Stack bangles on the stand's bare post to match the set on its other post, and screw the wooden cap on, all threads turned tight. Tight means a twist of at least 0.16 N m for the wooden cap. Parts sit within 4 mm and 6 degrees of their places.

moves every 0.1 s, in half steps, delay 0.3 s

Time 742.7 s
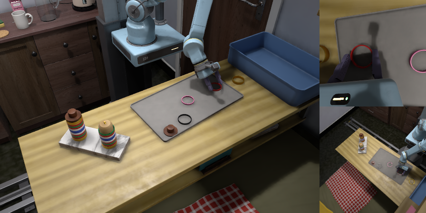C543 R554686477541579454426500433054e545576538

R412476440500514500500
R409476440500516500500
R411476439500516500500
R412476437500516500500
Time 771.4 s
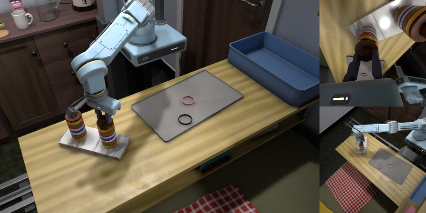C543 R451661407500600500414500551028e480601483

hold
R498500503
R495498503500496500500
R493498499500476500500
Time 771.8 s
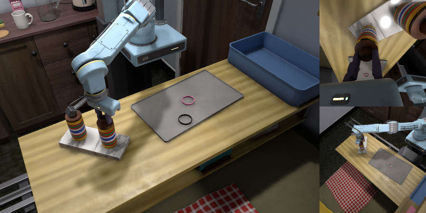C543 R451662407500600500415500553035e480601483

R493500492500452500500
R494500488500422500500
R497500485500400500500
R499498482500392500500
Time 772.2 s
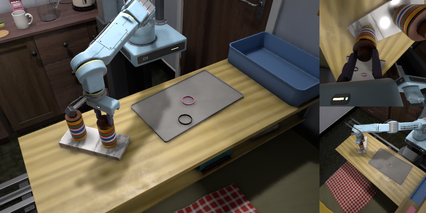C543 R450661408500600500412500547038e480601483

R504498483500392500500
R507500485500394500500
R508500486500394500500
R513500487500394500500
